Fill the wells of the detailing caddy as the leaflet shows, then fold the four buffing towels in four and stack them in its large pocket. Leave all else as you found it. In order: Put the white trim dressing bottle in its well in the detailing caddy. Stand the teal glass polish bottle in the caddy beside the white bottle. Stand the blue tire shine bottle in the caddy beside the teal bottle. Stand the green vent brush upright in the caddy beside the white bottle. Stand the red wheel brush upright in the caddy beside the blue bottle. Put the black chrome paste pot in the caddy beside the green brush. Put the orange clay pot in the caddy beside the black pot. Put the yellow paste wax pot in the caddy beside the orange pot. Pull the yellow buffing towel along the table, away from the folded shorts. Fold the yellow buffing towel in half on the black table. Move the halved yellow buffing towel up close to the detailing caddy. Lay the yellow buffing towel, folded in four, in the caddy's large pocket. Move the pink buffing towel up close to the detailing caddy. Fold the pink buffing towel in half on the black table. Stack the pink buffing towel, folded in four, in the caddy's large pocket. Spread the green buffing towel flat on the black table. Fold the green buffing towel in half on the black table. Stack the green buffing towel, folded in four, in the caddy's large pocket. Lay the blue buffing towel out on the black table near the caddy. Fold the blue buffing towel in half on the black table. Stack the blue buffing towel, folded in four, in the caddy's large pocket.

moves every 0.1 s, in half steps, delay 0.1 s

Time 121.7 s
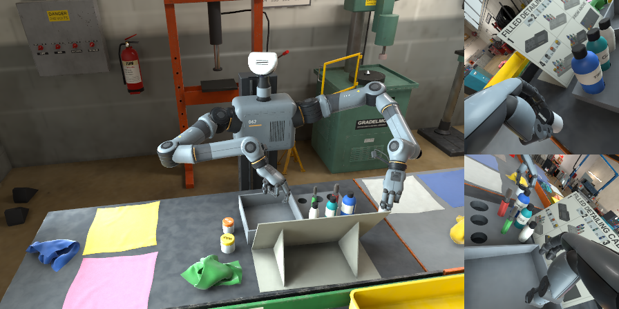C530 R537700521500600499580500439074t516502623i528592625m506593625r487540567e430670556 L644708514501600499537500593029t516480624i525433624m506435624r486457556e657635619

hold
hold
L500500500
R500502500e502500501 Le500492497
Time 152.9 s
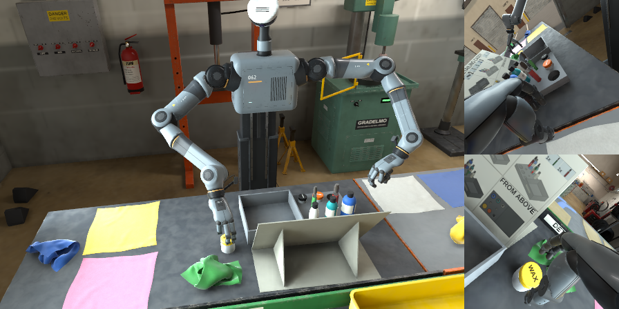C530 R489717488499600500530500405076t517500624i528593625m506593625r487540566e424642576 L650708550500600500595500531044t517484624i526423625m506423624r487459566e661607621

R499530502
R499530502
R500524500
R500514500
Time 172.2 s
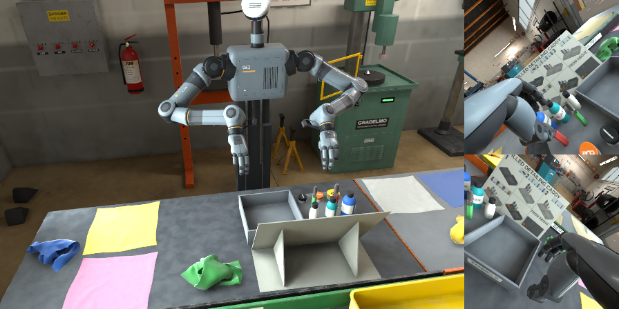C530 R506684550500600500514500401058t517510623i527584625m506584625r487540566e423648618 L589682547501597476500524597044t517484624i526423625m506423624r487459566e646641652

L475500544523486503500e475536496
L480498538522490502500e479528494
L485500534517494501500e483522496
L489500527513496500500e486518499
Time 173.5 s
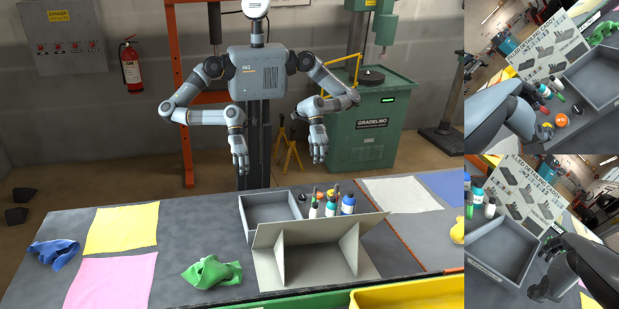C530 R506684550500600500514500401058t517510623i527584625m506584625r487540566e423648618 L582682561500600500486500599044t517484624i526423625m506423624r487459566e639652651

B500500480
R497500500 L497500500 B500500473
B500500466
B500500460
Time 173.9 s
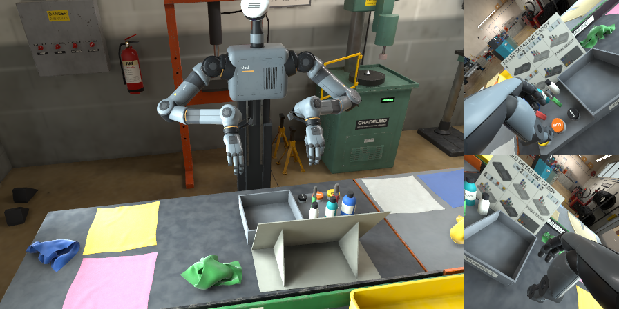C530 R499684551500600500509500400058t517510623i527584625m506584625r487540566e420648623 L576682558500600500492500600044t517484624i526423625m506423624r487459566e638652646

B500500455
L498500499 B500500449
B500500444
R497500500 B500500439
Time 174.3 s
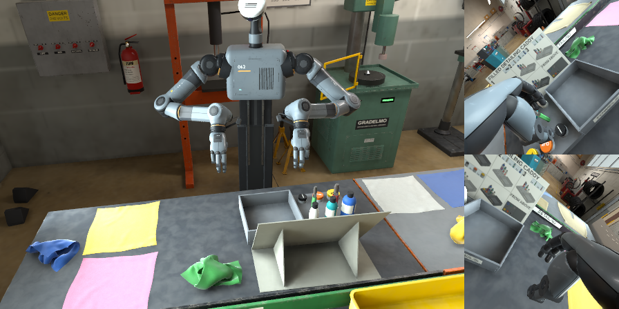C530 R482684556500600500495500400058t517510623i527584625m506584625r487540566e413648638 L559682552500600500505500600044t517484624i526423625m506423624r487459566e632652630

B500500434
L499498502 B500500429
B500500426
B500500423
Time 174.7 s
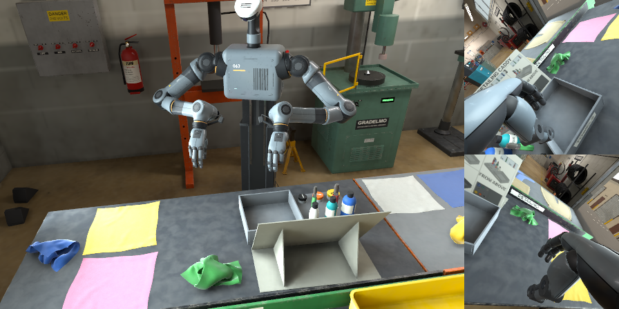C530 R459684567500600500476500403058t517510623i527584625m506584625r487540566e408648661 L534682548500600500525500597044t517484624i526423625m506423624r487459566e621652610

B500500420
L499500502 B500500418
B500500417
R500500503 B500500415
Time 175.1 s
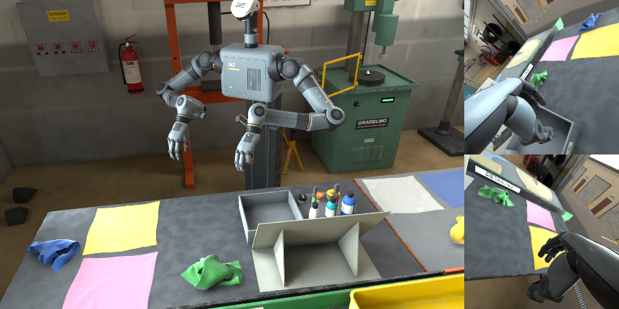C530 R435684586500600500453500411058t517510623i527584625m506584625r487540566e407648690 L503682550500600500547500588044t517484624i526423625m506423624r487459566e602652590

B500500415
B500500416
B500500417
B500500417
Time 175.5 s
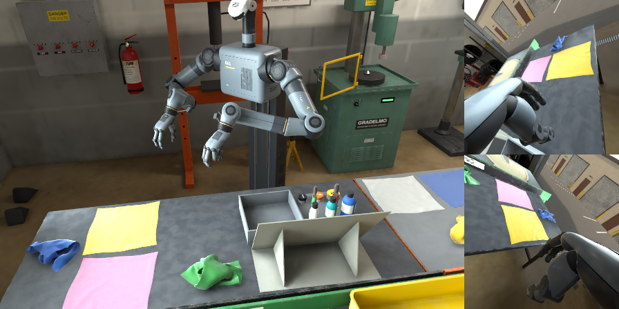C530 R415684612500600500433500426058t517510623i527584625m506584625r487540566e415648719 L471682560500600500568500574044t517484624i526423625m506423624r487459566e578652573

B500500419
B500500423
B500500427
B500500430
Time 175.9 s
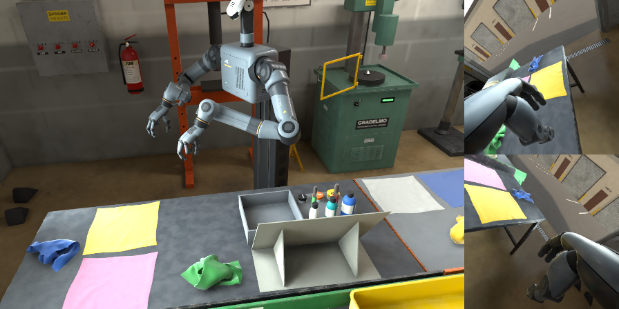C530 R402684641500600500417500445058t517510623i527584625m506584625r487540566e428648745 L445682577500600500584500555044t517484624i526423625m506423624r487459566e551652564

R501498498 L501500498 B500500434
B500500439
B500500445
B500500450
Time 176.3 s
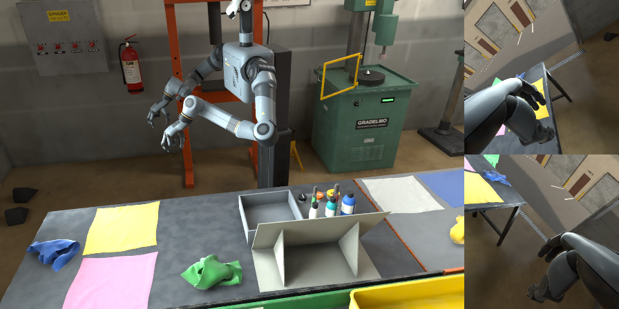C530 R398684666500600500407500463058t517510623i527584625m506584625r487540566e444648763 L426682595500600500593500537044t517484624i526423625m506423624r487459566e527652561

B500500456
R501500498 L501500498 B500500462
B500500469
B500500475
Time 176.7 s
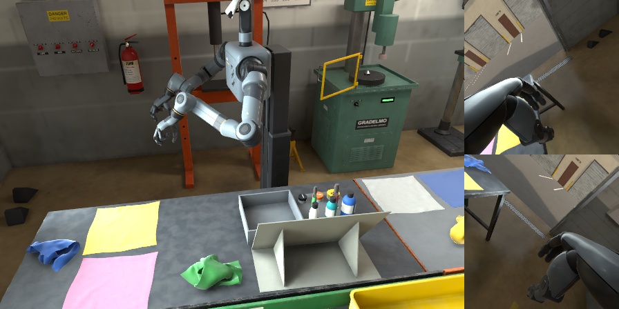C530 R397684684500600500403500476058t517510623i527584625m506584625r487540566e456648773 L416682609500600500597500524044t517484624i526423625m506423624r487459566e511652562

R500500497 L501500498 B500500482
L502500497 B500500489
hold
B504500499
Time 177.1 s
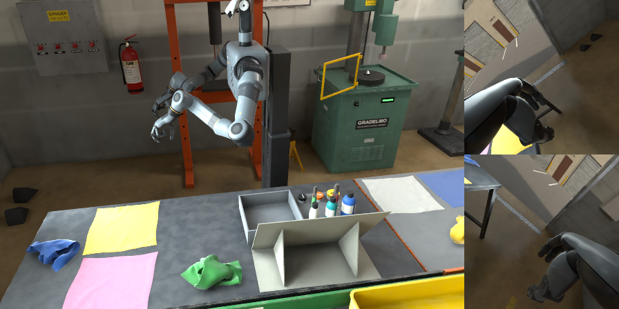C530 R398684691500600500402500482058t517510623i527584625m506584625r487540566e462648777 L412682616500600500598500518044t517484624i526423625m506423624r487459566e505652562

B510500500
B517500501
B524500501
B532500501
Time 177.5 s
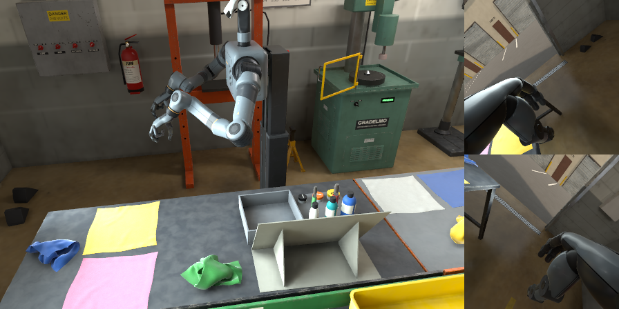C530 R395684691500600500402500482058t517510623i527584625m506584625r487540566e458648777 L409682615500600500598500518044t517484624i526423625m506423624r487459566e501652562

B538500500
B544500500
L497500500 B549500500
B554500500
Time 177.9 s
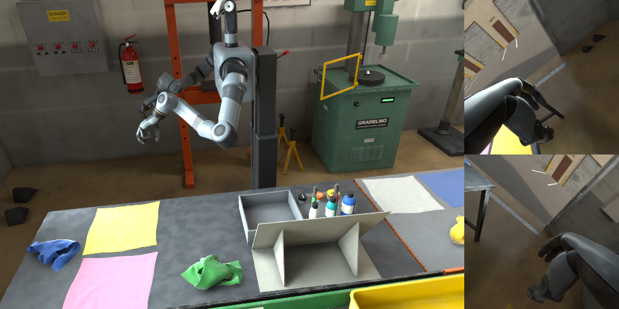C530 R379684688500600500402500482058t517510623i527584625m506584625r487540566e442648774 L393682612500600500598500518044t517484624i526423625m506423624r487459566e485652559

B558500500
B563500501
B566500501
B568500501
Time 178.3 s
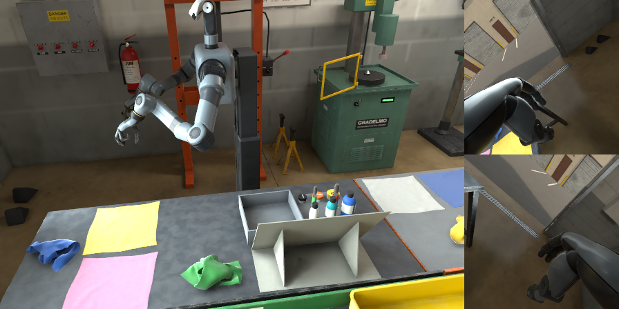C530 R353684684500600500402500482058t517510623i527584625m506584625r487540566e417648769 L368682608500600500598500518044t517484624i526423625m506423624r487459566e460652555

R498500499 B570500500
B572500500
B572500500
B572500500
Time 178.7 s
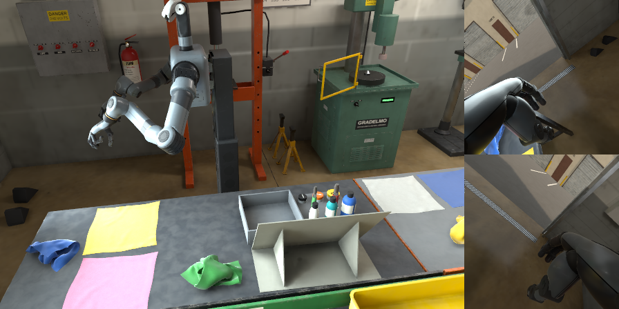C530 R323684678500600500402500481058t517510623i527584625m506584625r487540566e387648764 L337682602500600500598500518044t517484624i526423625m506423624r487459566e430652549

B570500500
B568500501
B566500501
B562500501
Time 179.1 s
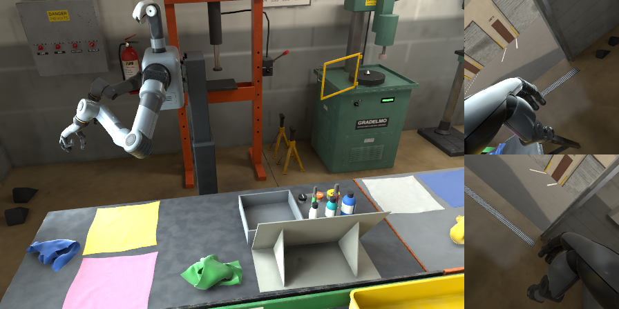C530 R292684673500600500402500481058t517510623i527584625m506584625r487540566e356648758 L307682597500600500598500518044t517484624i526423625m506423624r487459566e400652544

B559500500
B554500500
B549500500
B543500500
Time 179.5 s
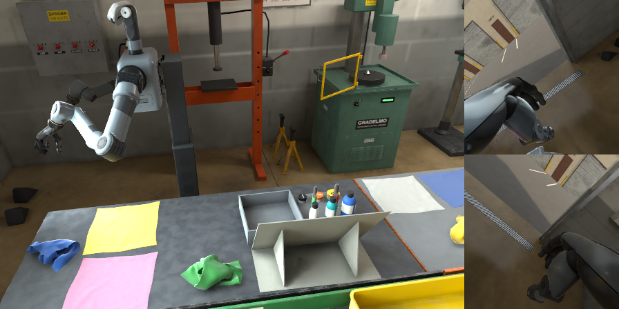C530 R266684668501600500402500481058t517510623i527584625m506584625r487540566e330648754 L281682592500600500598500518044t517484624i526423625m506423624r487459566e374652540

B538500500
B531500500
B524500500
B517500500
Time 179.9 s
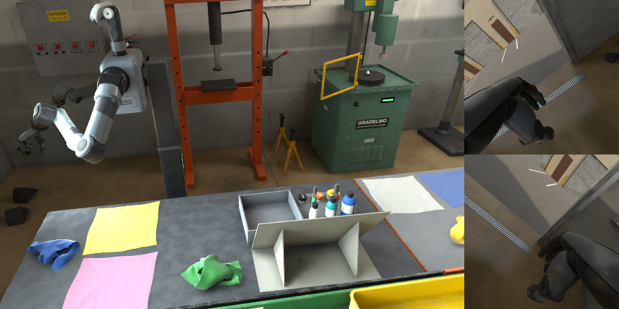C530 R250684665501600500402501481058t517510623i527584625m506584625r487540566e314648751 L264682589501600500598500518044t517484624i526423625m506423624r487459566e358652537

B511500500
B504500501
B500500505
B499500511
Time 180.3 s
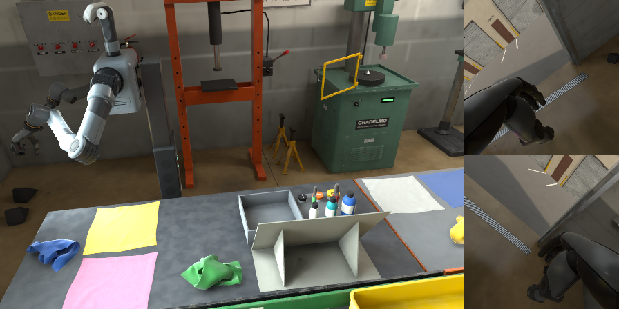C530 R245684664501600500402501481058t517510623i527584625m506584625r487540566e309648750 L259682588501600500598500518044t517484624i526423625m506423624r487459566e353652536

B500500518
B500500525
L498502496 B500500532
R500500497 B500500538
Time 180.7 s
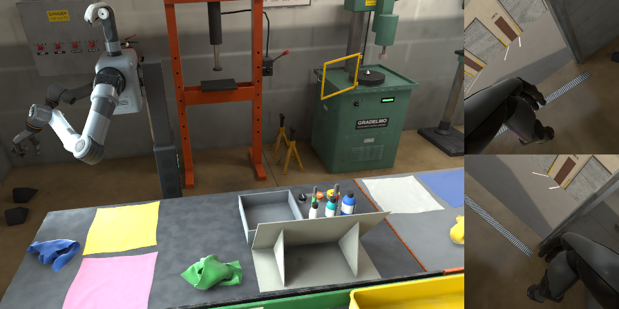C530 R245684658500600500403500476058t517510623i527584625m506584625r487540566e304648747 L263682583500600500597500523044t517484624i526423625m506423624r487459566e358652535

B500500544
L503498500 B500500549
B500500555
L501500498 B500500560
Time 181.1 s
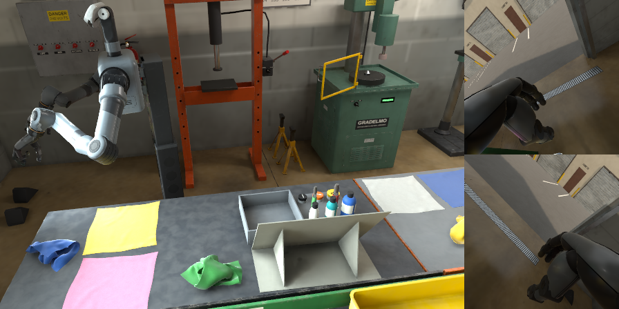C530 R245684641500600500407500464058t517510623i527584625m506584625r487540566e292649737 L273682569500600500594500535044t517484624i526423625m506423624r487459566e374652534

B500500564
R501500498 B500500568
B500500572
B500500577
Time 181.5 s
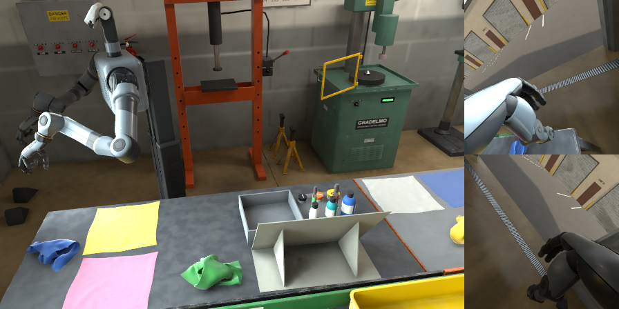C530 R249684617500600500415500447058t517510623i527584625m506584625r487540566e277649720 L290682551500600500585500553044t517484624i526423625m506423624r487459566e396652536

B500500580
B500500582
R501500498 B500500582
B500500584
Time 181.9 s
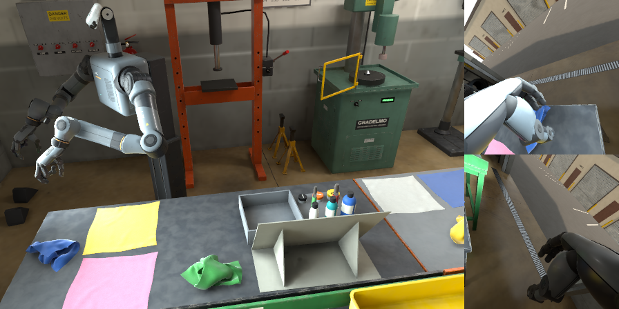C530 R260684588500600500430500428058t517510623i527584625m506584625r487540566e263649695 L316682535500600500570500571044t517484624i526423625m506423624r487459566e422652545

B500500585
B500500585
B500500585
B500500584
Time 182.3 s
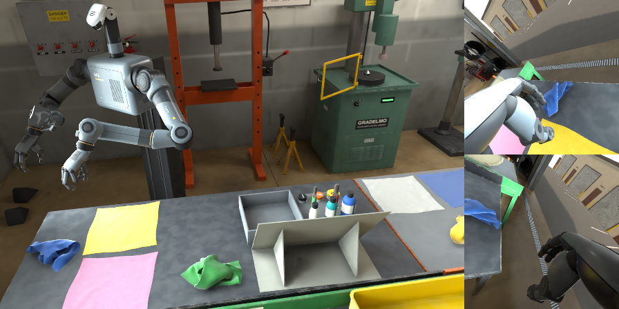C530 R280684562500600500451500413058t517510623i527584625m506584625r487540566e256649666 L347682524500600500550500587044t517484624i526423625m506423624r487459566e447652561

B500500582
B500500580
B500500577
B500500573
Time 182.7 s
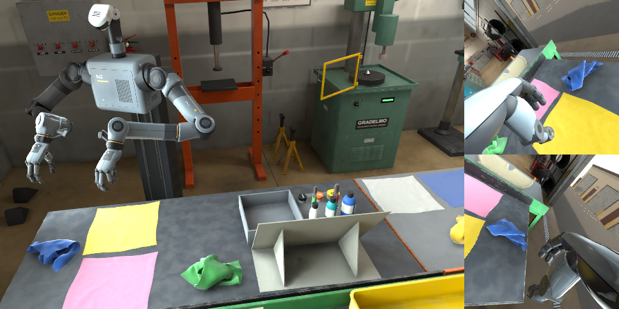C530 R305684541500600500474500404058t517510623i527584625m506584625r487540566e255649636 L379682521500600500527500596044t517484624i526423625m506423624r487459566e467652582

B500500569
R499498502 B500500566
B500500561
B500500556
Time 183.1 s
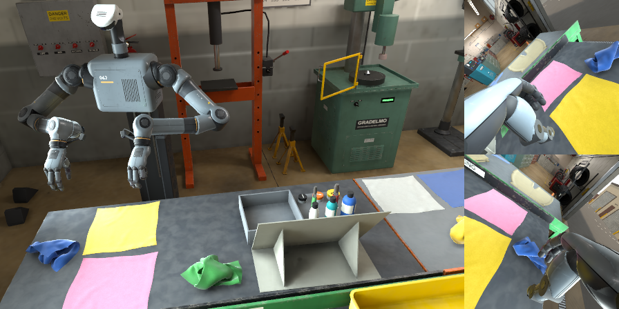C530 R329684529500600500495500400058t517510623i527584625m506584625r487540566e261649612 L406682526500600500506500600044t517484624i526423625m506423624r487459566e480652604

B500500550
B500500545
R497500500 B500500539
B500500533
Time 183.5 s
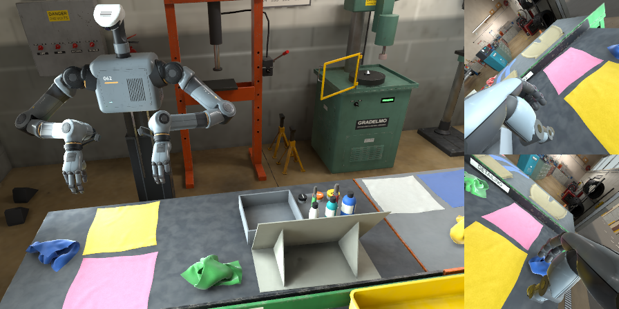C530 R349684524500600500510500401058t517510623i527584625m506584625r487540566e268649594 L425682532500600500490500600044t517484624i526423625m506423624r487459566e486652621

L497500500 B500500526
B500500519
B500500512
R497500500 L498500499 B500500506
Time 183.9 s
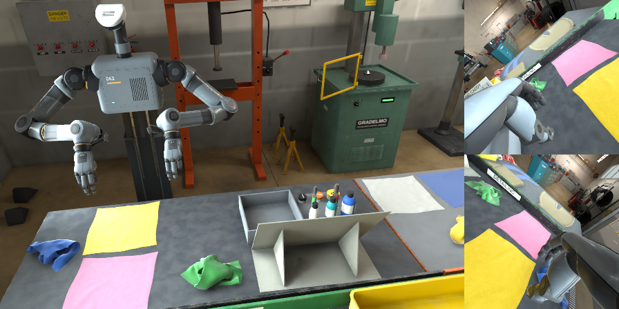C530 R359684523500600500519500402058t517510623i527584625m506584625r487540566e273649586 L435682537500600500482500598044t517484624i526423625m506423624r487459566e488652630

hold
hold
R498508493t500501500i500499500m500499500 L495508493t500501500i500499500m500499500
R496520486 L488520483t500503500i500497500m500497500
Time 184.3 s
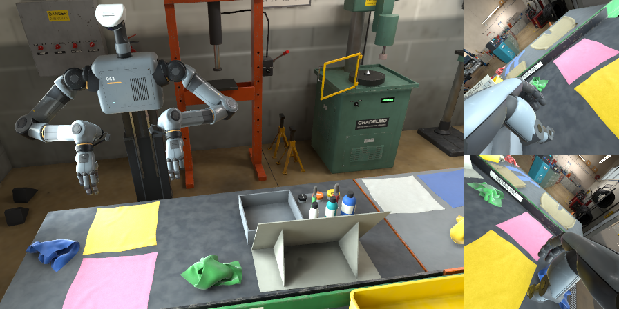C530 R361684522500600500520500402058t517510623i527584625m506584625r487540566e274649585 L436682538500600500481500598044t517484624i526423625m506423624r487459566e488652632

R493538474500502500500t500508500i500496500m500496499r500500499 L477538468500502500500
R490552464500504500500t500502500i500498500m500498500r500500501 L468550457
R488560457500504500500t500506500i500497500m500497500r500499500 L463558450500504500500
R487562456t501514498i499493499m500492499r500500498 L463562447
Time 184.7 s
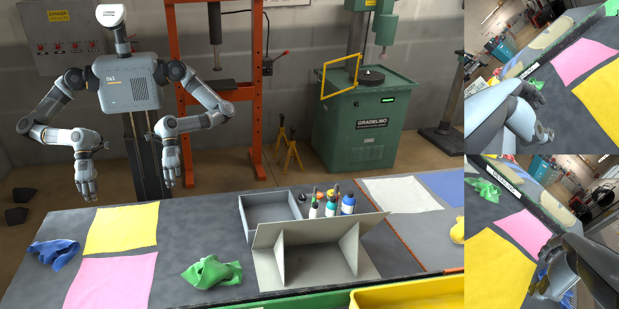C530 R359692517500600500518501402051t517514624i527581625m506581624r487540566e275650585 L431690532500600501482500598049t516486624i527421625m506420624r487459566e483656626

R488562457498504499500t500503500i500498500m500498500r500500499 L463562447499502502500
R488560457t500496500i500501500m500501500r500500501 L462560449499504502500
R488562457498504499500 L462562449
R491560457r500500501e522510489 L464562448497502500500
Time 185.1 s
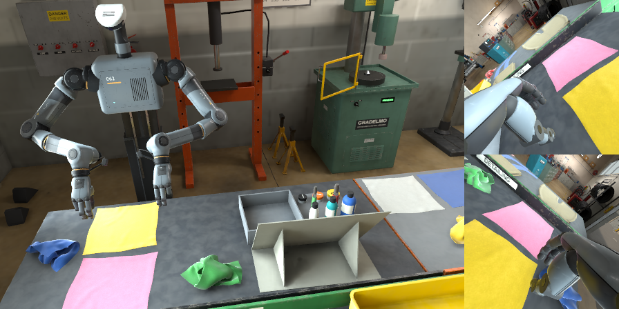C530 R356706508500600501516501401042t517519623i526578625m506578624r487540566e279653585 L423703520500600501484499599050t516486624i527420625m506420624r487459566e474660617

R494558462500502500500e523510487 L466562453497502500500
R495552468e523512490 L471560456
R496548476497502500500e522514495 L479554465499502502500
R499542482 L486550473
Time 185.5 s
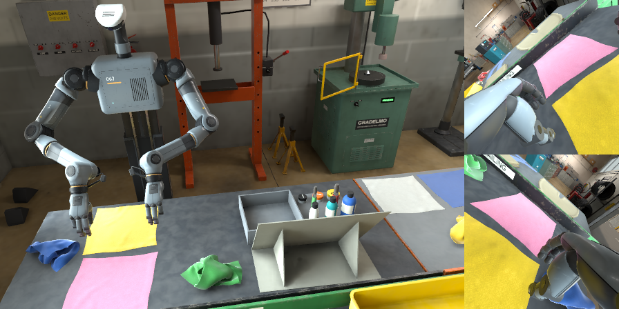C530 R355719499500600501514501401050t517514623i527580625m506580624r487540567e284656582 L415717510501600501486499599050t516486624i527420625m506420624r487459566e464663608

R501540486 L492546481
R503534487 L495540483
R503526490 L496530486
R501516493 L497520490
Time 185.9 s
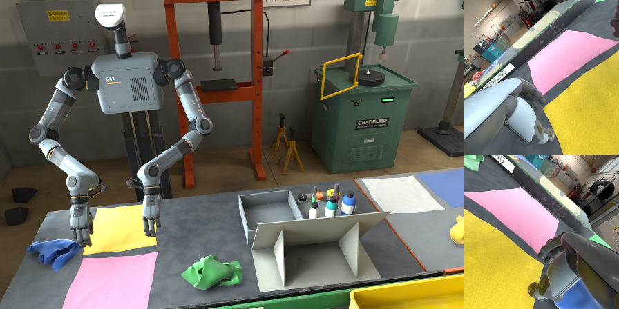C530 R355727495500600500514500401050t517513623i527580625m506580624r487540567e288659582 L413727505500600500487500599050t516486624i527420625m506420624r487459566e458664605

R500506497
hold
hold
hold
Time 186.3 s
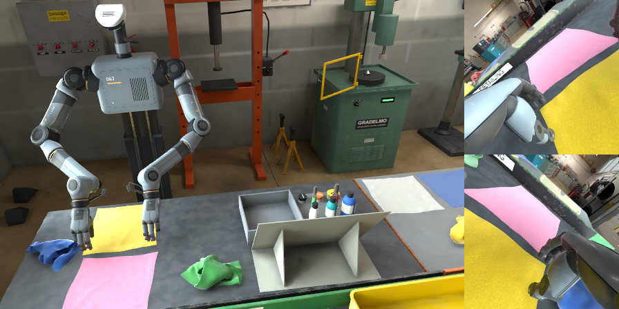C530 R355730494500600500514500401050t517513623i527580625m506580624r487540567e290659581 L412729503500600500487500599050t516486624i527420625m506420624r487459566e456664604

R500504500 L499504502
R497506500 L494506501
R496512502 L490510503
R495514503 L489512504
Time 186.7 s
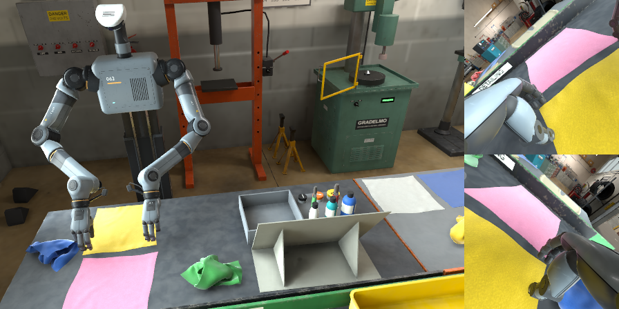C530 R355730494500600500514500401050t517513623i527580625m506580624r487540567e290659582 L412730504500600500486500599050t516486624i527420625m506420624r487459566e456665604

R496514502 L492514504e497500498
R497512500 L495512503
R500510500 L499512502
R502508501 L502510501
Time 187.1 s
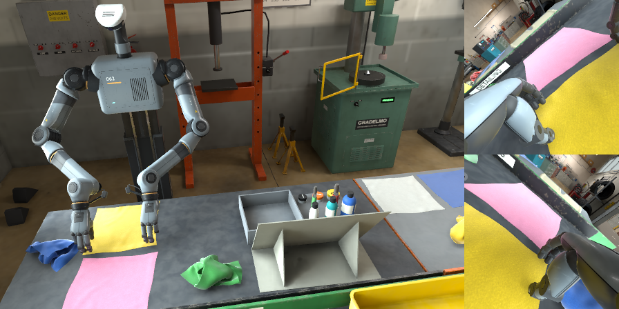C530 R354733495500600500514500401050t517513623i527580625m506580624r487540567e290660582 L410733504500600500487500599050t516486624i527420625m506420624r487459566e455665604

R502506501 L502506501
hold
L500502500
hold
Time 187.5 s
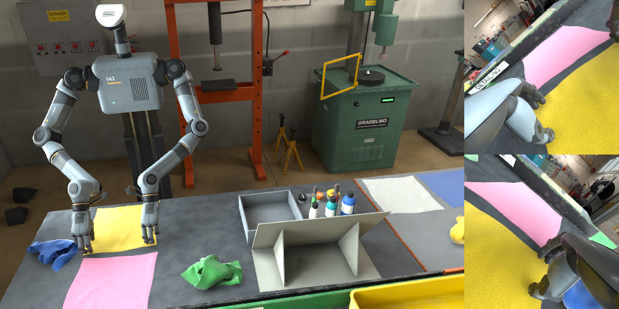C530 R354734495500600500513500401050t517513623i527580625m506580624r487540567e291661582 L410734505500600500487500599050t516486624i527420625m506420624r487459566e454665604

hold
R500502500
Ri500499500
L500502500t501500500
R500504500 L500506500
hold
Rt500500501
hold
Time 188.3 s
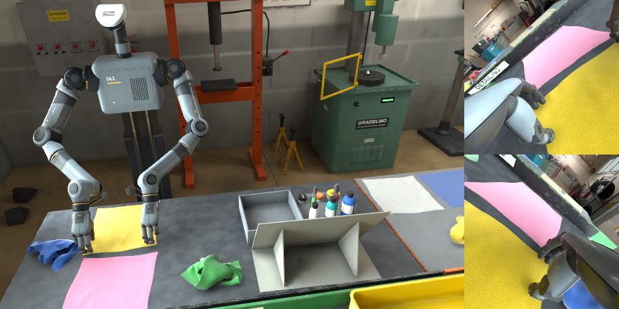C530 R354734495500600499514500401049t517514624i527580625m506580624r487540567e291661582 L410734505500600500487500599050t517487624i527420625m506420624r487459566e454665604

Lm500500501
R497504500t500503500i500497500m500498500 Lt500497500i500503500m500502501
Rt500505500i500495500m500495500 Lt500495500i500505500m500505500
Lm500505500
Rt500505500i500495500m500495500 L500506500t500495500i500505500m500505500
Rt500505499i500495500m500495500 Li500505500m500505500
